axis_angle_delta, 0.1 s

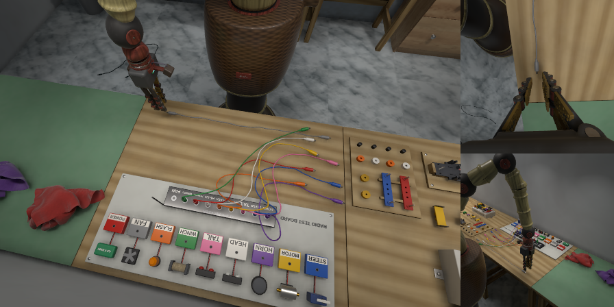R 384 -274 66, 0 0 -100, 100 -1 0, 24. Base. Camera 817 70 680, -41 -9 -91, -18 98 -1

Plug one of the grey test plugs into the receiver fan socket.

position: -0.1 0.5 -0.4; gripper: 2.0
base: 0.0 0.0 0.0
